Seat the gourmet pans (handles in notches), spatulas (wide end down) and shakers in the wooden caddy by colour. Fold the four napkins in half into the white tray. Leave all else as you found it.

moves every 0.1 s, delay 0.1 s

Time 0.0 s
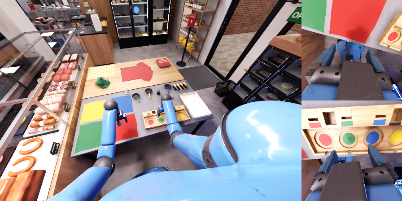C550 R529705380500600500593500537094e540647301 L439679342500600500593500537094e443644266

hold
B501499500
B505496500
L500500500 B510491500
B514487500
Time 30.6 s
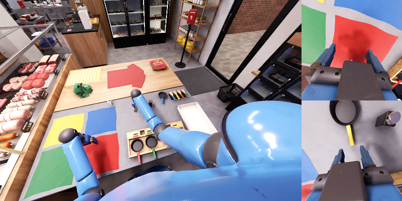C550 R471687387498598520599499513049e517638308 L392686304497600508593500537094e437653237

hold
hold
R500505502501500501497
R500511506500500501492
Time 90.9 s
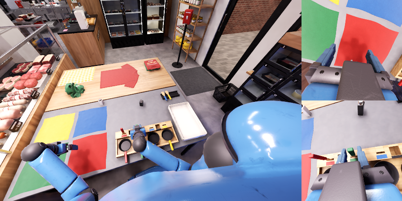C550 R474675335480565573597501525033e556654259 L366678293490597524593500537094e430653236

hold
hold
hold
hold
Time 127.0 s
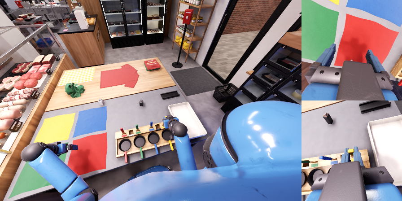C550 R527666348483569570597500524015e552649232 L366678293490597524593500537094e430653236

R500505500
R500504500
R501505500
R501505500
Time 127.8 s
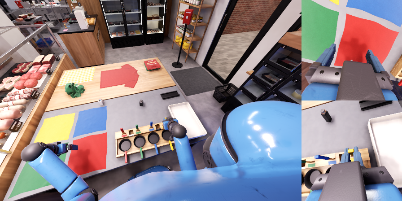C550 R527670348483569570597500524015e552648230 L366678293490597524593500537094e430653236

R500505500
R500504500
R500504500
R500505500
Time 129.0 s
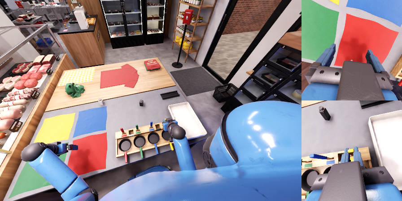C550 R527674348483569570597500524015e553647229 L366678293490597524593500537094e430653236

hold
hold
hold
R500500500500500500518
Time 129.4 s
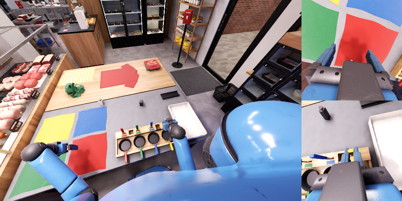C550 R527674348483569570597500524015e553648229 L366678293490597524593500537094e430653236

hold
hold
hold
hold
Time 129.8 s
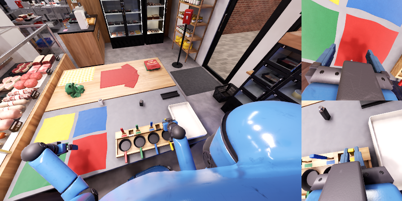C550 R527674348483569570597500524026e553647229 L366678293490597524593500537094e430653236

hold
hold
hold
hold
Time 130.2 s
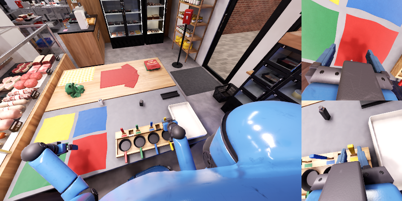C550 R527674348483569570597500524033e553647229 L366678293490597524593500537094e430653236

hold
R501492498499500500500
R501483496498500500500
R498474496497501500500
R493469500497502499507
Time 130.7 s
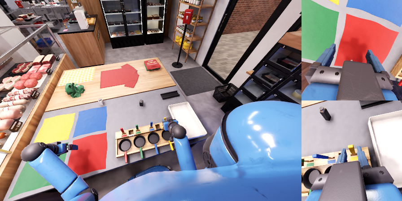C550 R527671347483570569597500524033e552648230 L365678293490597524593500537094e430653236

R485472510497504499500
R478480520496506500510
R472488526497507500500
R468494529499507500509
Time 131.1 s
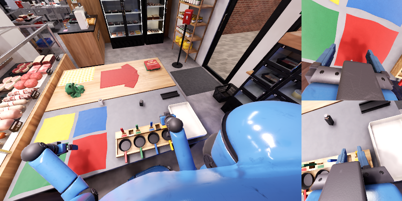C550 R521659351487574567598500518036e553652245 L365678293490597524593500537094e430653236

R467498529500507500500
R467499529500507500500
R467499529500506500500
R467500529500506500504
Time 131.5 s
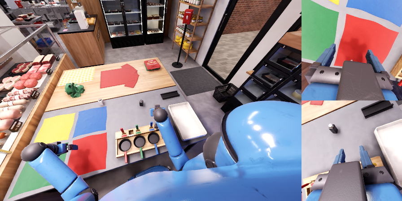C550 R507658363495574567600500507045e545655265 L366678293490597524593500537094e430653236

R468501529500507500500
R468503529500507500500
R469508528500507500500
R470512527500507501504
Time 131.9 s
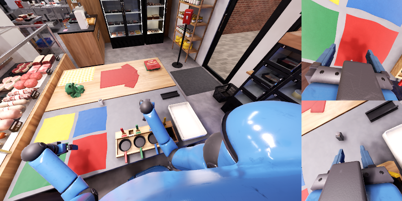C550 R492659376502574567600500497049e533652281 L366678293490597524593500537094e430653236

R471517526500507501500
R473520525500507500500
R478525525500505500500
R484528524500504500500
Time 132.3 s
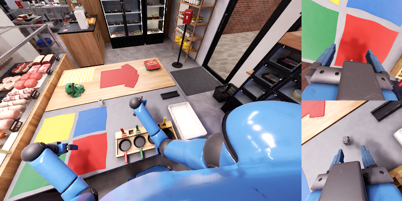C550 R479666388510575566599500485053e523647292 L366678293490597524593500537094e430653236

R492529522
R497528519
R501522513
R501514507
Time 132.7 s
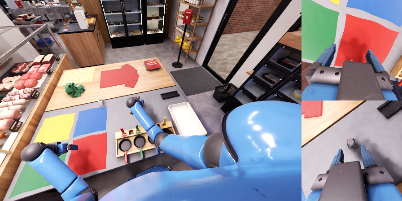C550 R474678398513575565598499481053e518643298 L366678293490597524593500537094e430653236

R501507503
hold
hold
R501502502
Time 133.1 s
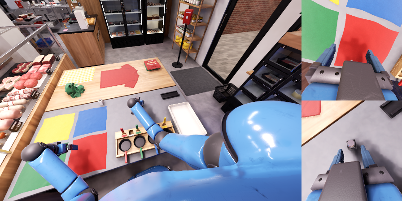C550 R475682400512575566598500482053e517643299 L366678293490597524593500537094e430653236

R501505505501500501497
R502509508
R502512510500500500500
R502513511
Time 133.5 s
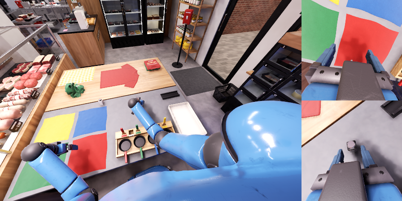C550 R475684402512574566598501482050e518642300 L366678293490597524593500537094e430653236

R502513511
R502512510
R502509509
R501507506500500500497
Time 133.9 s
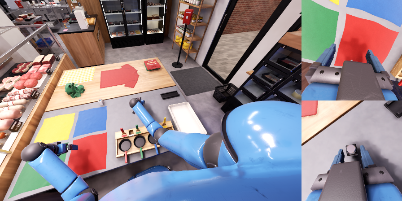C550 R476690407512574566598500482050e516640305 L366678293490597524593500537094e430653236

R500504504
hold
R501500500
hold
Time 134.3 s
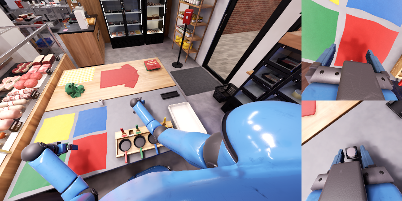C550 R476692409512574566598500482049e516639306 L366678293490597524593500537094e430653236

hold
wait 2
R500500500500500500460
R500500500500500500460
R500499500500500500460
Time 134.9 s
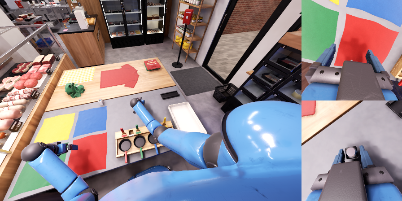C550 R476692409512574566598500482047e516639306 L366678293490597524593500537094e430653236

R500499500500500500460
hold
hold
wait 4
R499491497
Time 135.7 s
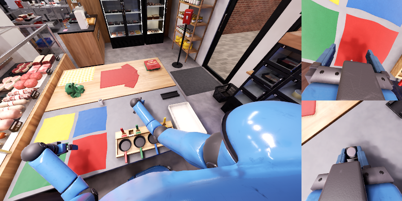C550 R476692409512574566598500482033e516639306 L366678293490597524593500537094e430653236

R499481495
R499469492
R500460489500499500500
R506460486500497500500
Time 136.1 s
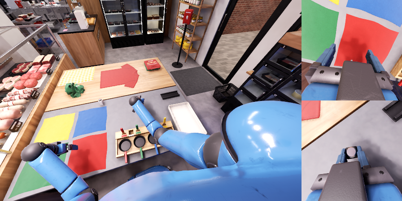C550 R476682406511574566598501482033e517640304 L366678293490597524593500537094e430653235

R513464484500495500500
R521469482500492500500
R527472480501489499500
R529475478501488499500
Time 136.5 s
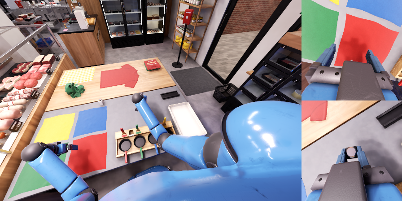C550 R482667399504574567600501492033e522645298 L366678293490597524593500537094e430653236

R529478476500488500500
R529486471500490500500
R528493467500491499500
R526498465500491499500
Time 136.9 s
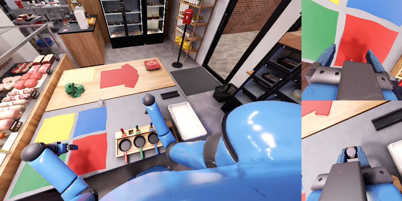C550 R495659387493574567600500509033e532651287 L365678293490597524593500537094e430653236

R526501463500492500500
R525502462500493500500
R523502461500494500500
R519503459500496500500
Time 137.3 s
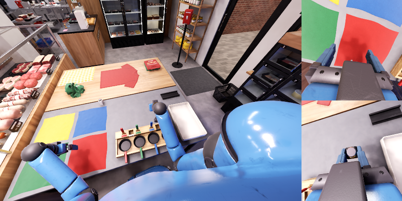C550 R506659371486574566598500521033e542654271 L365678293490597524593500537094e430653236

R514504458
R511505458
R510507460
R507516469
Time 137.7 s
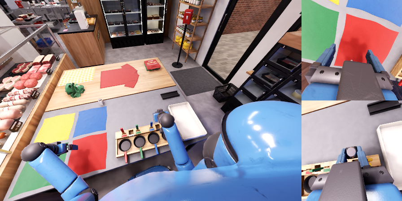C550 R512661353484574566597500524033e552654252 L366678293490597524593500537094e430653236

R504526481
R502533491
R501533497
R500525499
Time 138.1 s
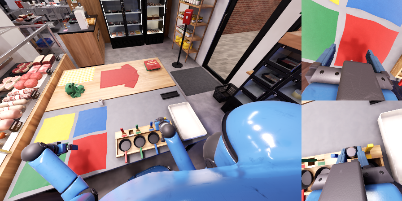C550 R514675345484574565597500523033e560650238 L365678293490597524593500537094e430653236

R500516500
hold
R501502499
hold
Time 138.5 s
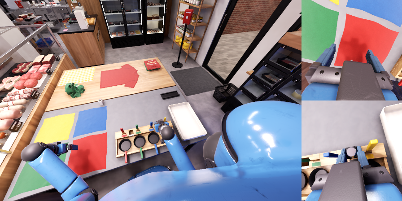C550 R514679345484574565597500523033e560649237 L366678293490597524593500537094e430653236

hold
hold
R500501501
R500503501
R500504501
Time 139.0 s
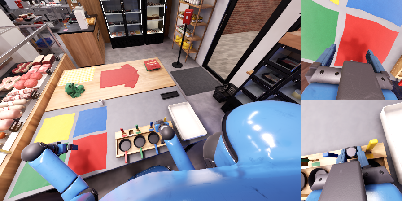C550 R514680345484574565597500523033e560649237 L366678293490597524593500537094e430653236

R500505500
R500505500
R500505499
R500504499
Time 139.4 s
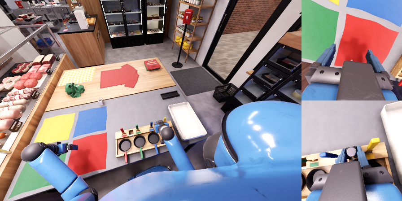C550 R514682346484574565597500523033e560649237 L366678293490597524593500537094e430653236

R500504500
R500504500
R500505500
R500505500
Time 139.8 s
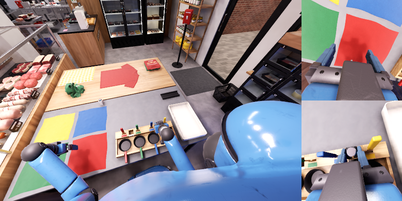C550 R514684345484574565597500523033e560649237 L366678293490597524593500537094e430653236

R500504500
R500504500
R500505499
R500505499
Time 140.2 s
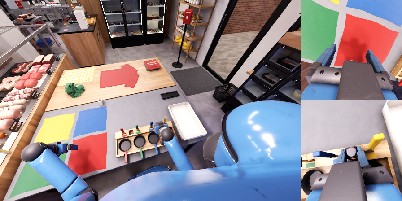C550 R514686346484574565597500523033e560649237 L366678293490597524593500537094e430653236

R500505500
R500504500
R500504500
R500504500
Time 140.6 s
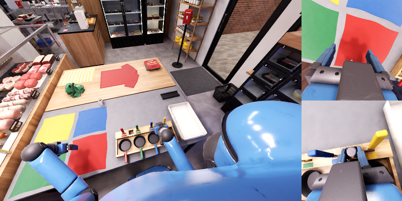C550 R514689345484574565597500523033e560649236 L366678293490597524593500537094e430653236

R500503500
R500500500
hold
hold
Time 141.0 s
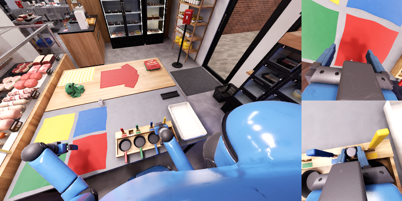C550 R514689346484574566597500523033e561649237 L366678293490597524593500537094e430653236

hold
hold
hold
R500500500500500500510
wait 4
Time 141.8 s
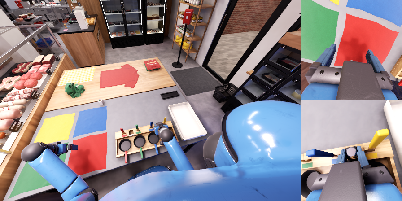C550 R514689345484574565597500523038e560649236 L366678293490597524593500537094e430653236

hold
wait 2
R501495498 L502499509501501500500
R502490495 L504498519503502501494
R502484492 L507497531506504502500
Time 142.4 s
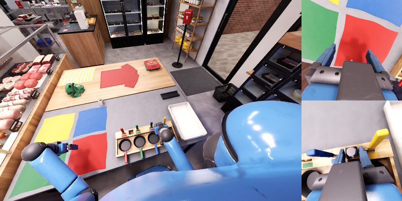C550 R514688345484574565597500523043e561649236 L366678295490596525593500537094e430653236

R502479491 L510496541507505502491
R502476492499500500500 L511495546508506502500
R501475494 L510495546508506502496
R501475496499500499500 L510495545508505502500
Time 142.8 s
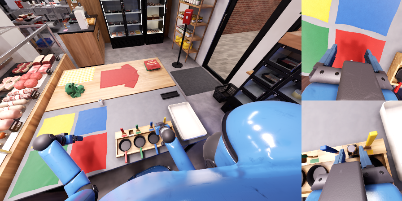C550 R515680342484574565597500523043e562648234 L369676311490593534595500530085e429652240

R501475497499499499500 L511496545508506502496
R501475498498500500500 L511495546508506502500
R502476499498500500500 L510496545508506502496
R503478502499500499500 L508498545508506501500
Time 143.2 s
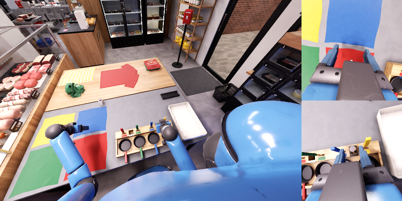C550 R515669340484576563597500524043e561649236 L374674331490588546598500521077e427650247

R505480506499500499500 L506501545508506501496
R508484511 L504505545507506501500
R510488515498500500500 L502507545507507501495
R512490518 L501508545507507501500
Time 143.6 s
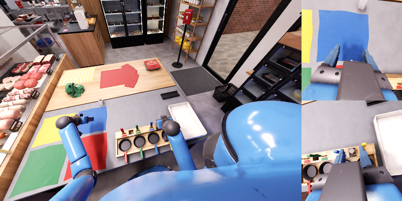C550 R517660342485577562597500524043e556651241 L377675351493583556599500512069e424647255

R513492520499500499500 L501508544507506500497
R512493519499500499500 L501507540506506500500
R510494516 L501506534505506501500
R508496511499500500500 L500505525504504501500
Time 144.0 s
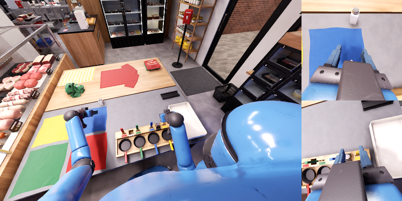C550 R523656351485578560597500524043e550654250 L377678370499577564600499502061e420641265

R505497506 L500503515503502500500
R502498502 L500501506
hold
hold
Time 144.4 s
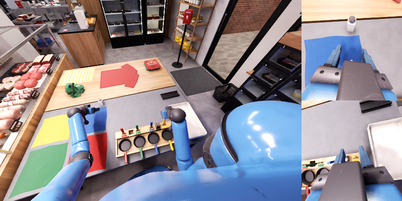C550 R525655354485579560597500524043e548654255 L377680378501574567600500498061e418637270

hold
hold
B505499500
B512496500
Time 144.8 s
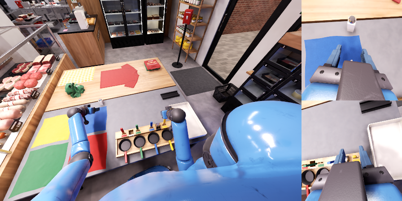C550 R525655354485579560597500524043e548654255 L377680378501574567600500498061e418637270

B521494500
R500502504 B527492500
B530491500
B530491500
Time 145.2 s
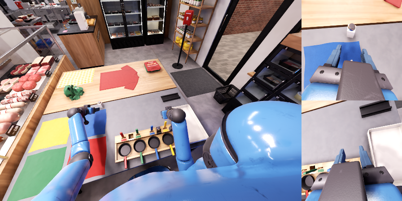C550 R525655354485579560597500524043e548654253 L377680378501574567600500498061e418637269

B527493500
B521494500
B514496500
hold
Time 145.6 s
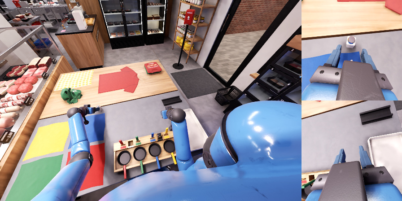C550 R525655354485579559597500524043e548654253 L378680378501574567600500498061e418637269

hold
hold
hold
hold
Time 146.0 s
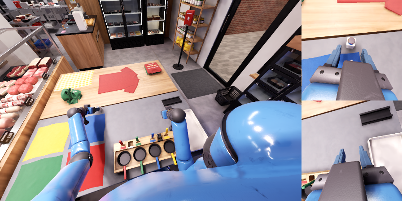C550 R525655354485579560597500524043e548654256 L377680379501574567600500498061e418637271

hold
L500504504500500500497 B500500500
L500506506
L500509510
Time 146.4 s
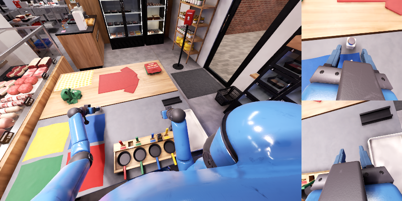C550 R525655354485579560597500524043e548654254 L377681379501574567600500498061e418637270

L499513513
L499515516500499500494
L499516516499499500491
L500515514
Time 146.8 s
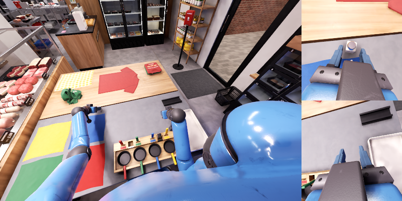C550 R525655354485579560597500524043e548654255 L377687385501574567600499499049e416632276

L500512511
L500508507
L500505504
hold
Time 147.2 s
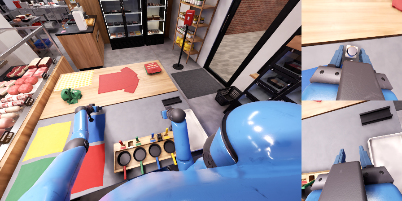C550 R525655354485579560597500524043e548654255 L377692390501575567600500499049e413625283

hold
hold
L500499500500500500460
L500499500500500500460
L500500500500500501460
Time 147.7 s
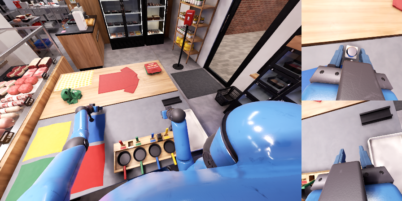C550 R525655354485579560597500524043e548654255 L377692390501575567600500499049e413624284

L500500500500500501460
L500500500500500500466
hold
hold
